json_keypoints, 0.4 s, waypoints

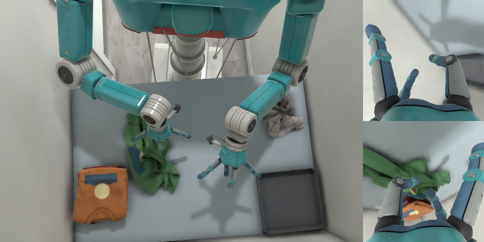R 434 -70 907, 32 4 -95, 94 12 32, 25, tips 0 -19 123, 96 0 108, 0 19 123, -95 0 110. L 547 158 987, 78 -2 -62, -62 -14 -78, 34, tips 0 24 123, 92 0 112, 0 -24 123, -96 0 109. Base. Camera 499 6 1932, -13 -1 -99, -7 100 0
{"right": {"points": [395.1, -74.5, 1020.5, 412.8, -72.7, 899.7, 454.7, -67.2, 914.3], "thumb": [0.0, -19.1, 122.7], "index": [96.1, 0.0, 108.3], "middle": [0.0, 19.1, 123.0], "ring": [-94.9, 0.0, 109.8]}, "left": {"points": [453.3, 161.0, 1061.1, 530.7, 154.3, 965.7, 564.2, 161.8, 1007.8], "thumb": [0.0, 23.9, 123.2], "index": [92.0, 0.0, 112.2], "middle": [0.0, -23.9, 123.0], "ring": [-95.9, 0.0, 108.9]}, "base": [0.0, 0.0, 0.000]}

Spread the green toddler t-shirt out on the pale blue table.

{"right": {"points": [398.3, -64.2, 1018.0, 414.6, -56.7, 897.3, 454.4, -71.8, 909.9], "thumb": [0.0, -19.6, 122.7], "index": [96.1, 0.0, 108.4], "middle": [0.0, 19.8, 122.7], "ring": [-96.6, 0.0, 108.9]}, "left": {"points": [453.2, 161.0, 1061.1, 530.6, 154.3, 965.7, 564.2, 161.8, 1007.9], "index": [95.9, 0.0, 108.3], "middle": [0.0, -24.0, 123.0], "ring": [-96.3, 0.0, 108.8]}}
